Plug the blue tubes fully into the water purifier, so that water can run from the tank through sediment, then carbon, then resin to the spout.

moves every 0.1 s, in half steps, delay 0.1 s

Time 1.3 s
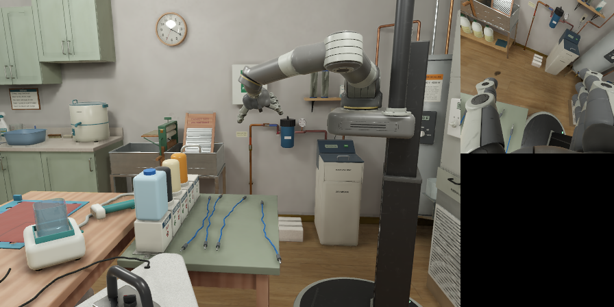C512 R530540635517555582595469501152t500408676i530590678m500590678r470590678e578485501

hold
Ri500503499r500503499
Ri500513494r500513494
Ri500520490r500520490
Ri500528482r500528482
Ri500522485r500522485
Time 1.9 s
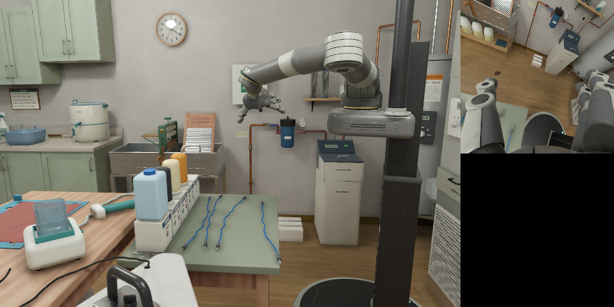C512 R530540635517555582595469501152t500408676i530609669m500590678r470609669e578485501

Ri500515489r500515489
Ri500508494r500508494
hold
Rt500501500m500499500
R499502497t500509500m500491500
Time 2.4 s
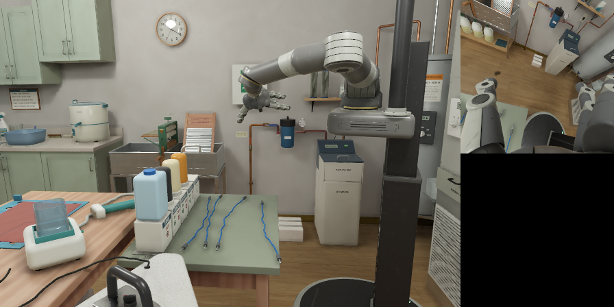C512 R530540635517555582595469501152t500407676i530625657m500590678r470625657e578485501

R496506491t500512500m500488500
R495506490t500511500m500489500
R499502494t500509499m500490499
Rt500508499m500489499
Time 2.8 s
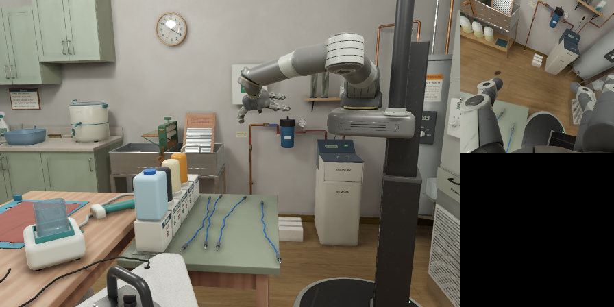C512 R529540633517555582595469501135t500419676i530625657m500577679r470625657e578486501

Rt500507500m500489500
Rt500507500m500488500
Rt500507500m500488500
R500492500t500508500m500488500e500492500
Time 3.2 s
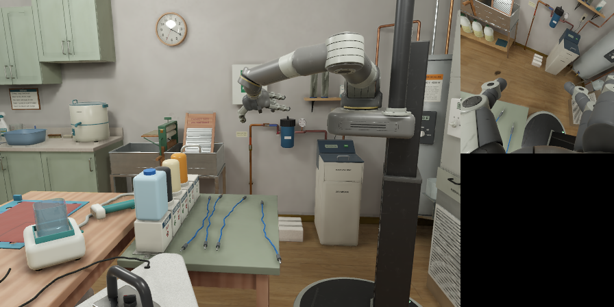C512 R530540633517555582595469501110t500428676i530625657m500562678r470625657e578486501

R500478500t500508500m500488500e500478500
R500464500t500508500m500488499e500464500
R500452500t500509499m500488494e500454500
R500448500t500509500m500488489e502452501
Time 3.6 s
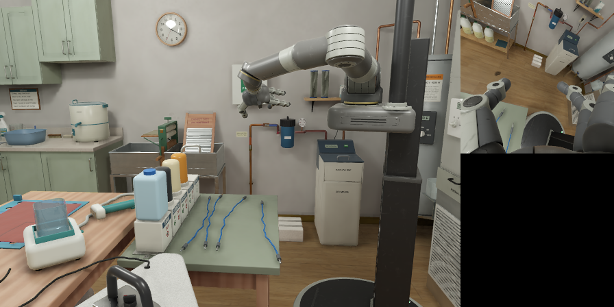C512 R530533633517555582595469501087t500437676i530625657m500547676r470625657e579478501

R500456500t500510500m500487484e500458500
R499460502t500510500m500489487e500462500
R499468502t500510499m500489492e498466499
R502482501t500511493m500490498e498476499
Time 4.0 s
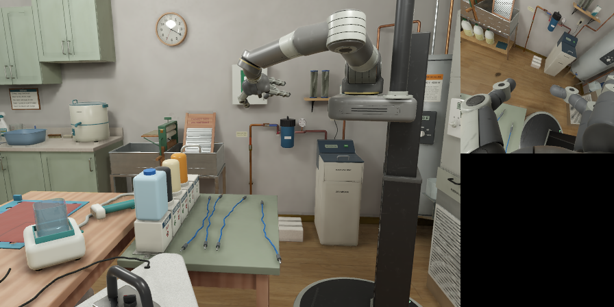C512 R529524633517555582595469501063t500446676i530625657m500533661r470625657e579471501

R502496501t500512488m500488500
Rt500512484m500495500
Rt500512487m500495500
Rt500510492m500497500
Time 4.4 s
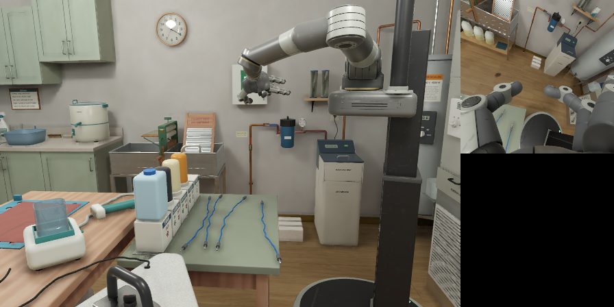C512 R530523633517555582595469501038t500462663i530625657m500522660r470625657e578468501

Rt500507497
R500500500t500506500
Rt500505501
R496506500500498500500t500507501
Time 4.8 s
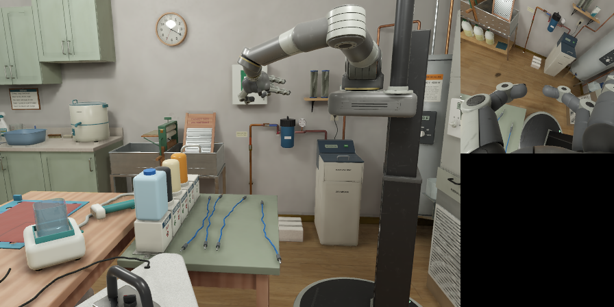C512 R530523633517555582595469501026t500470658i530625657m500520660r470625657e578468501

R490512501499494497500
R486518500499490494500t500505500
R480526502499486494500t500500499i500499500m500498499r500499500
R477534500499484494500t500502498i500497502m500495497r500497502e495494504
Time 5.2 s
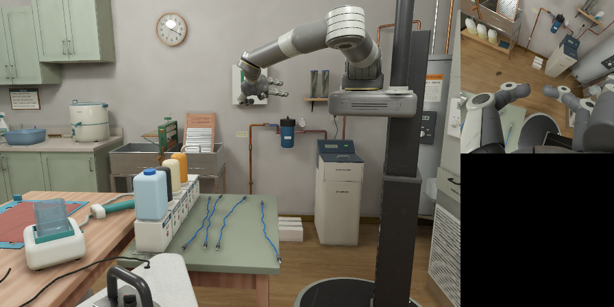C512 R527526633514555582594466507020t500476658i530625657m500520660r470625657e578469501

R472540496497480493500t500500499i500500499m500499500r500500499
R465548492495476492500t500502499i500499501m500497499r500499501
R461554490496474491500t500502501i500502499m500503502r500502499
R460562485495470492500m500502501e495492504
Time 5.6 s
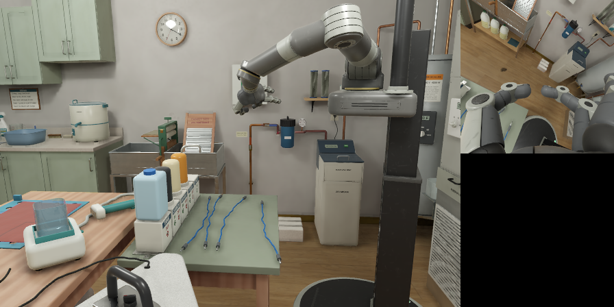C512 R518538632502556583588460525016t500477657i530624658m500517659r470624658e576468502

R460568477495468492500i500501499r500501499e493488507
R458572469494466494500
R456576461492464495500
R457578452492464495500
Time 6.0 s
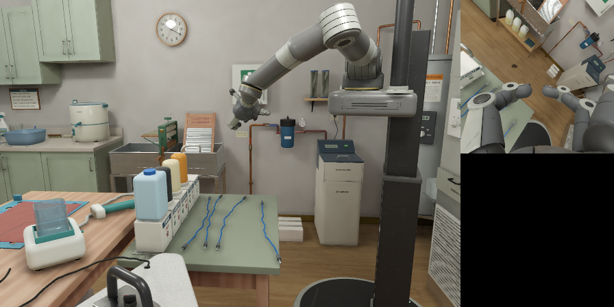C512 R509552627487559580578457545017t500479658i530624657m500519660r470624657e574467503

R458580443490462496500
R460580432489462498500
R463578423490462501500
R467574416490462501500
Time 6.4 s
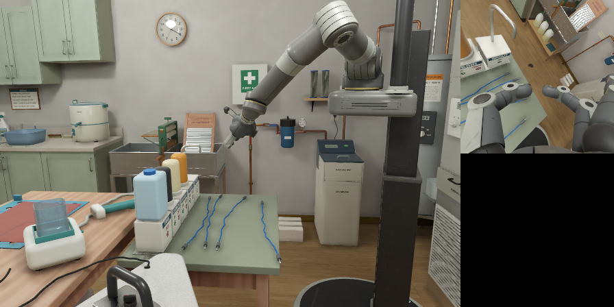C512 R499570613468565569561458567017t500479658i530625657m500519660r470625657e572466505

R473568410489462503500
R479562405488464504500
R483556400487466506500e489480514
R486548397487468506500e484478518
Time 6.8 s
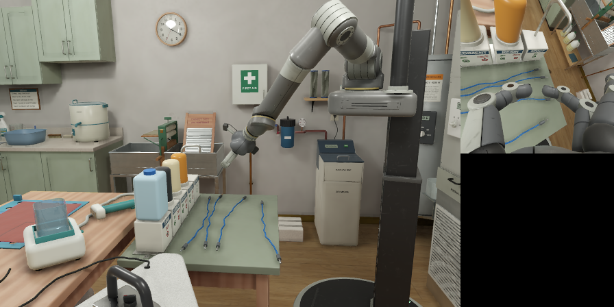C512 R493586592449568553541465584017t500479658i530625657m500519660r470625657e572465505

R491538398489468507500e489482514
R495532398489470510500e490484513
R499524403489474510500e486484515
R501516408489476510500e487486513
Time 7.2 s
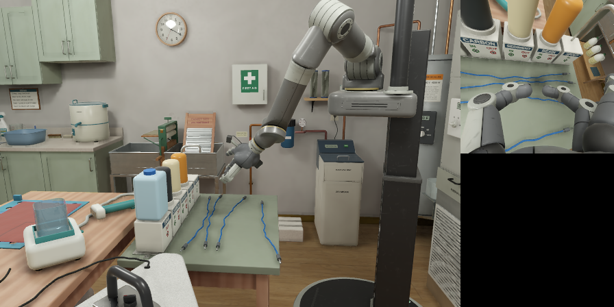C512 R491594569435568534522474594017t500479658i530625657m500519660r470625657e570463507

R504510415489478510500e491488511
R505506420490480508500e495490508
R506502430492484509500e492492509
R507500440493486507500e492494509
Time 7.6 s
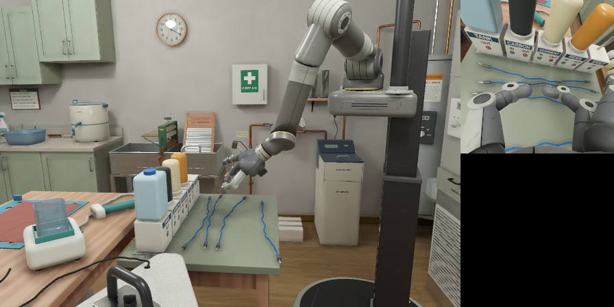C512 R491596550426565519508481598017t500479658i530625657m500519660r470625657e569460509

R505500451494488506500e494494506
R505498461495490504500e498496503
R505496470497494505500e498496503
R504498482498496503500
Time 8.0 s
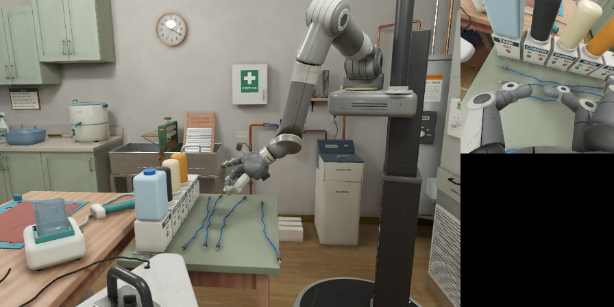C512 R492596539422562510501485599017t500479658i530625657m500519660r470625657e568459510

hold
R501500498
R500500500
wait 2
R491524488501508494500
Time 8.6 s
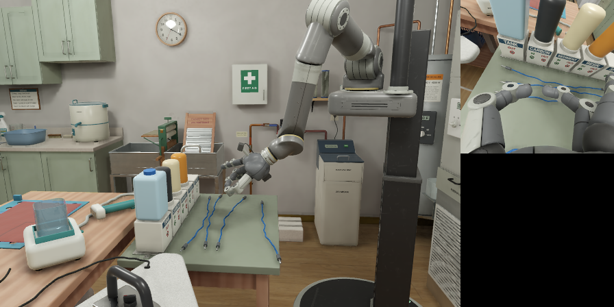C512 R492595537421561509500486599017t500479658i530625657m500519660r470625657e568459510

R484550473503516488500
R481564462503520483500
R479570461504522482500
R483564466503520483500e538572458
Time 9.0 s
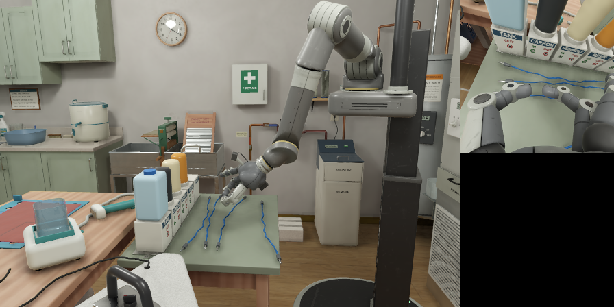C512 R489607532429568520511483598017t500479658i530625657m500519660r470625657e571470505

R487548471501514487500e535560467
R485538474500510488500e501536494
R485536479499510490500e464518520
R485540483500512488500e437510541
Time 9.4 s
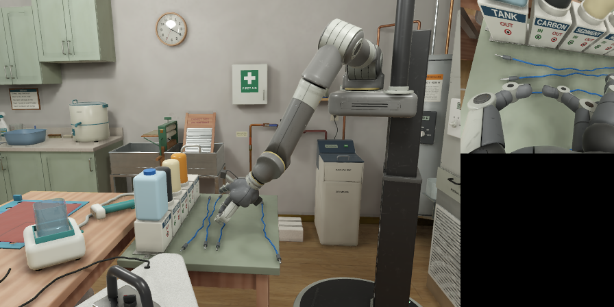C512 R486617526438574527519481596017t500479658i530625657m500519660r470625657e574479501

R478554486500512486500
R469566490498510485500
R476560497496506488500
R491544499e467532531
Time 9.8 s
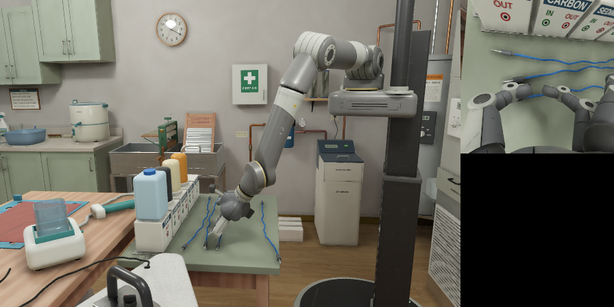C512 R481629523448579532526479594017t500479658i530625657m500519660r470625657e557485513

R514522500e495514504
R532506501500498500500e518498478
R547498501e532488468
R556498502
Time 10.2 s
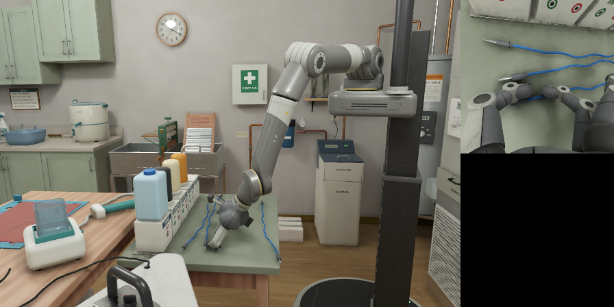C512 R483635522450581531526480594017t500479658i530625657m500519660r470625657e555489515

R559500504
R562500503
R562500503e548492464
R560500502e550496465
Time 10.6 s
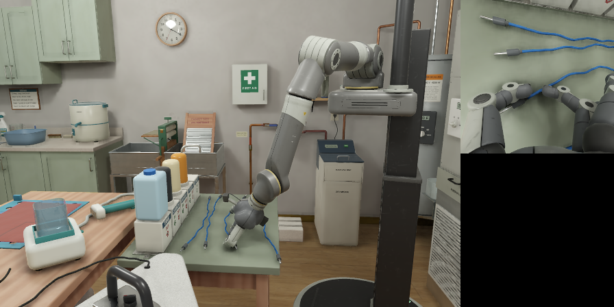C512 R496635523450581531526480595017t500479658i530625657m500519660r470625657e564486507

R553500502
R539498501
R511482502502500504500
R480462502503498507500
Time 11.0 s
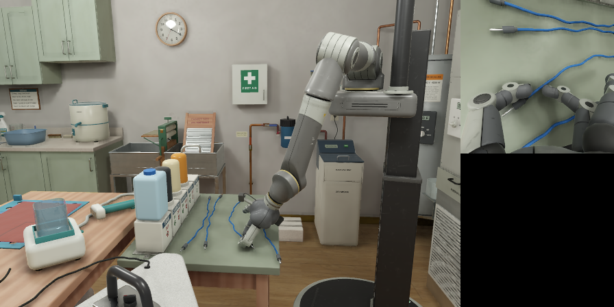C512 R508635523450581531526480594017t500479658i530625657m500519660r470625657e575485500

R450456502503498507500
R425460503501500506500
R410474505501500506500
R404488503501500503500
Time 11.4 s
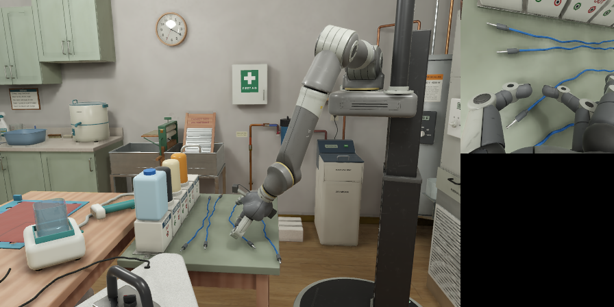C512 R498626523446578532526479594017t500479658i530625657m500519660r470625657e571481503

R405496502498500499500
R405502505498500496500
R424524505497500493500
R448546503496502491500
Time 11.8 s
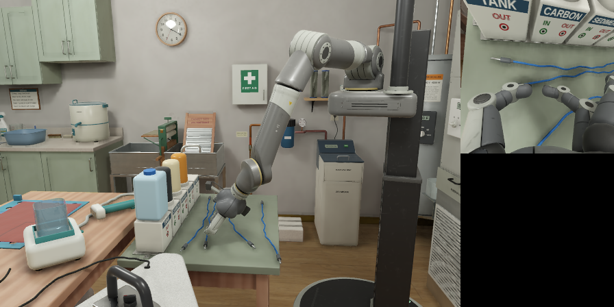C512 R476625524446578532526479594017t500479658i530625657m500519660r470625657e555483516

R473548502
R493536500
R517520499498498499500
R538506500
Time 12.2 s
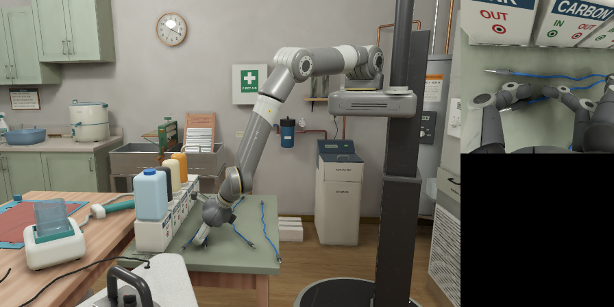C512 R469635525450581532526479594017t500479658i530625657m500519660r470625657e547493524

R554498503
R566498504e547480447
R571500504e551488445
R568500505
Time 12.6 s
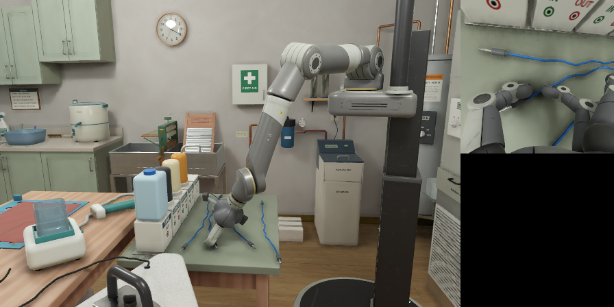C512 R480635525451581531525480595017t500479658i530625657m500519660r470625657e554489517

R558500505
R546498502
R519484500502500504500
R488468500503500507500
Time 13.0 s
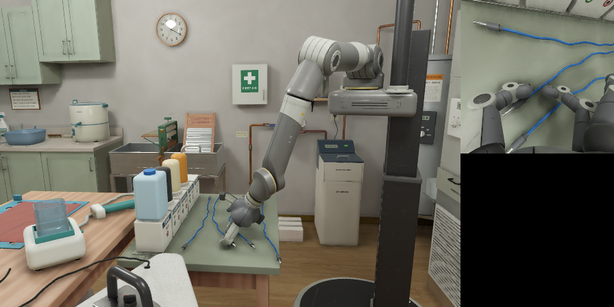C512 R493635526450581531526480595017t500479658i530625657m500519660r470625657e564487508

R457460497503498507500
R434460492503498507500
R421472491501500506500
R414484487
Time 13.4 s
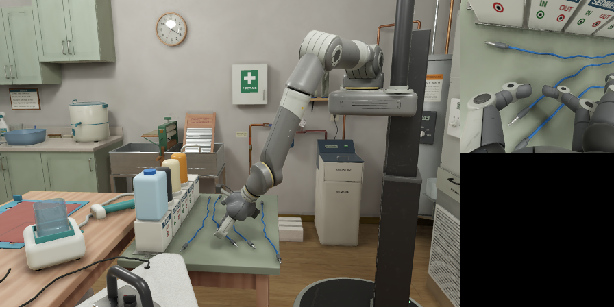C512 R485627525446578532526479594017t500479658i530625657m500519660r470625657e562483509

R411494487
R412500490
R420508492
R430512492498498499500
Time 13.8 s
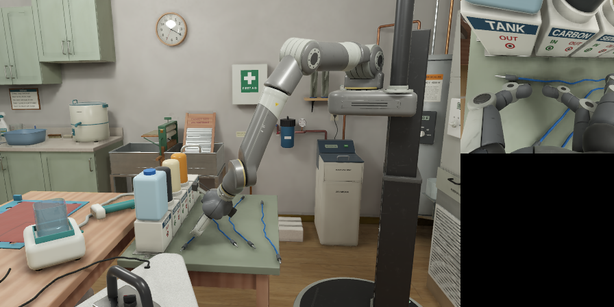C512 R465625523445577533526479594017t500479658i530625657m500519660r470625657e550487521

R450516497
R468514502498500499500
R486508500
R496502500
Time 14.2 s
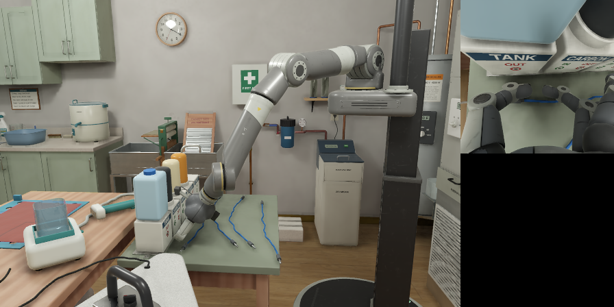C512 R453628522447578533526479594017t500479658i530625657m500519660r470625657e544497530

hold
hold
R501516498
R501532498498500499500
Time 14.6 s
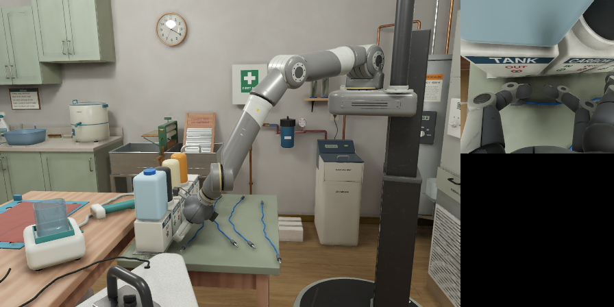C512 R453628522446578532526479594017t500479658i530625657m500519660r470625657e544497530

R502532501
R503524499
R519512496
R539504494499500497500e516480470
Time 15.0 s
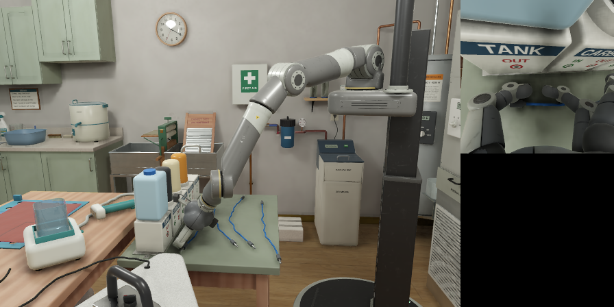C512 R453635522447579532526480594017t500479658i530625657m500519660r470625657e544504531

R556498490e522462464
R567498490499500497500e521460466
R569500491500500496500e527464465
R568500493500502496500e526472466
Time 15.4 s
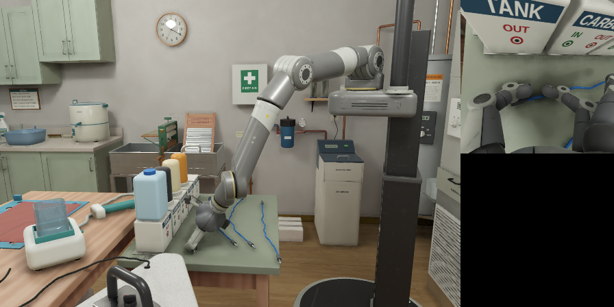C512 R465635520448580531525480595017t500479658i530625657m500519660r470625657e548497524

R559500492499502497500
R544496497
R521482515502500501500
R502466539502500504500
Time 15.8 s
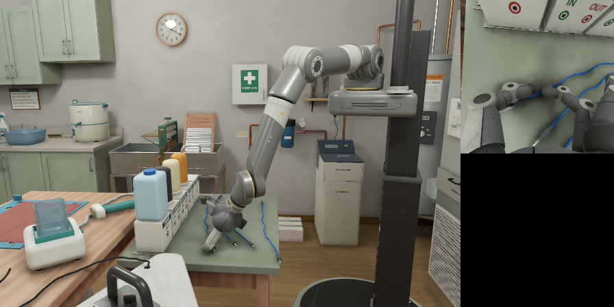C512 R478635518450581531525480595017t500479658i530625657m500519660r470625657e554491517

R495464568501498506500
R497472588501498506500
R501482578e531496472
R502490558502500501500
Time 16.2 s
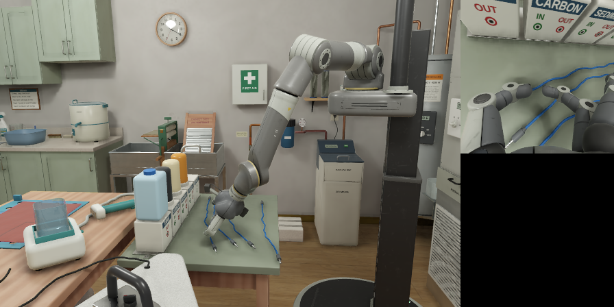C512 R478628532446579531525480595017t500479658i530625657m500519660r470625657e558485512

R503494549
R503494549e522514483
R506496555502500501500
R505496564
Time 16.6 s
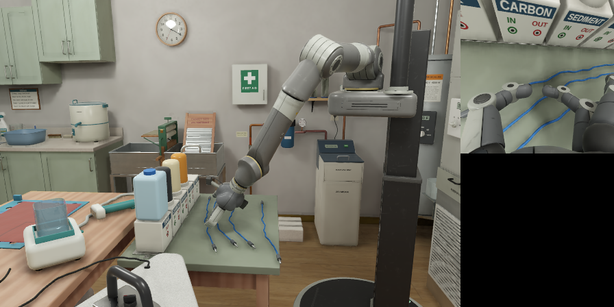C512 R478626544446578531525480595017t500479658i530625657m500519660r470625657e564488507

R504496569
R505496576499500502500
R508498590
R509498600
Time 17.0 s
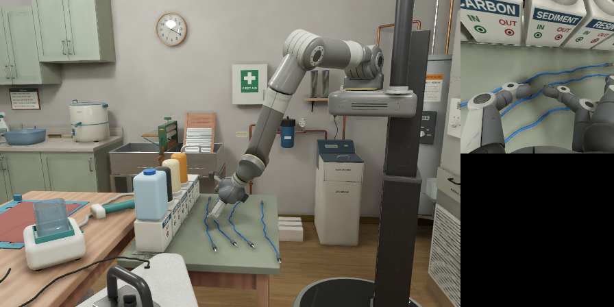C512 R479625559445577532525480595017t500479658i530625657m500519660r470625657e552481520

R508498604
R509500607
R510500605
R507498606e462494587
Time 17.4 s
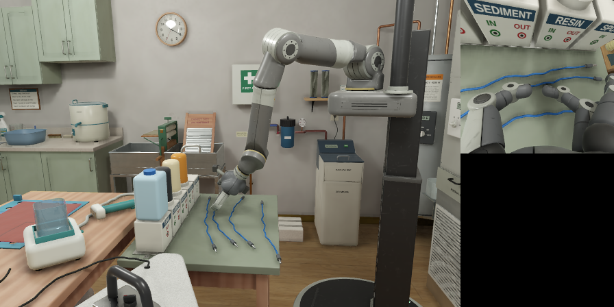C512 R482625585445577531525480595017t500479658i530625657m500519660r470625657e536476545

R507500606e468500586
R505500605e472500586
R505500605
R503502605499500497500
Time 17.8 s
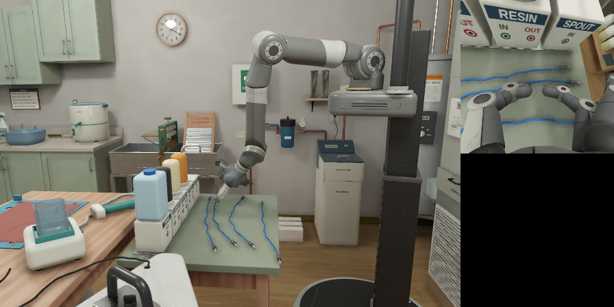C512 R483625609445577531525480595017t500479658i530625657m500519660r470625657e530476565

R498504605
R485514588499502494500
R467534557498502492500
R464544527498502492500
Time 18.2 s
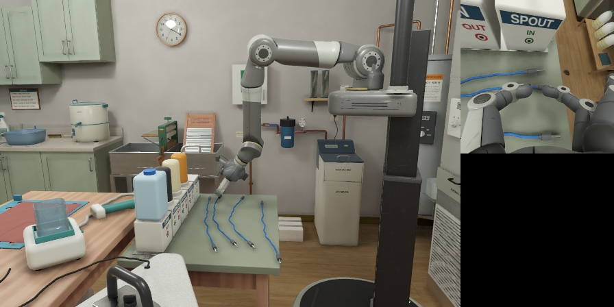C512 R482627628447579531525480595017t500479658i530625657m500519660r470625657e528477580

R481542507e497542501
R501528498
R519510496
R532500494
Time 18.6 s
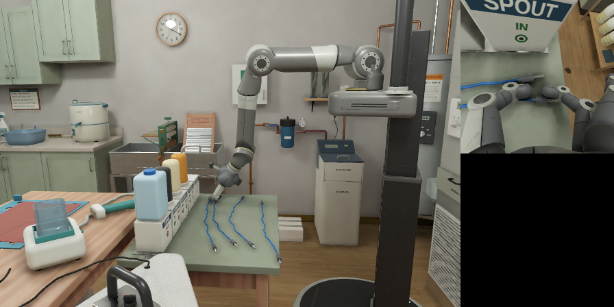C512 R478636631451581531525480595017t500479658i530625657m500519660r470625657e527486583

R540500492
R541500490
R534500491
R519486496501500503500
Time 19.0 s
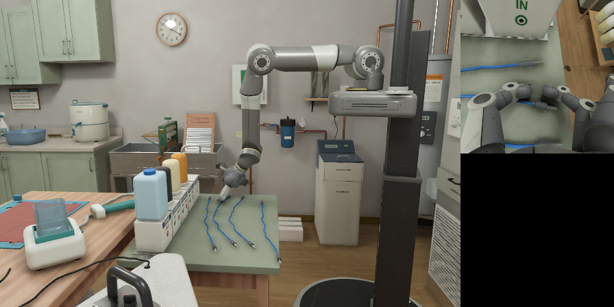C512 R487636629450581531526480595017t500479658i530625657m500519660r470625657e527484582

R504460500502498508500e502472489
R497450498502498508500e503466488
R498460492501498506500e504470490
R475480494e503484492
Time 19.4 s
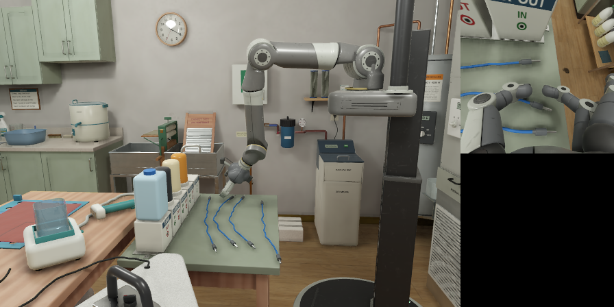C512 R488629629447579531525480595017t500479658i530625657m500519660r470625657e527479581

R432500503
R407516510
R410532512
R435538509
